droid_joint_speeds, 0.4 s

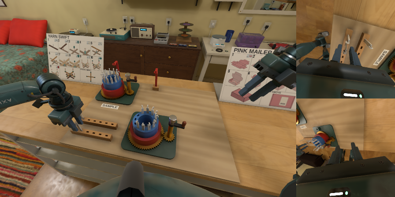R joints 125 85 -112 106 -64 90 38, 385 -367 244, 5 38 -92, -24 -89 -38, 34. L joints 84 55 -96 105 -96 81 -57, 445 257 76, -1 0 -100, 95 -30 -1, 24. Torso joints 400. Base. Head -6 43. Camera 112 -8 513, 73 -7 -68, -10 -100 0

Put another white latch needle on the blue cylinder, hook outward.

[0.00, 0.00, 0.00, 0.00, 0.00, 0.00, 0.00, 0.69, 0.00, 0.00, 0.00, 0.00, 0.00, 0.00, 0.00, 1.00, 0.000, 0.000, 0.000, 0.000, 0.00, 0.00]
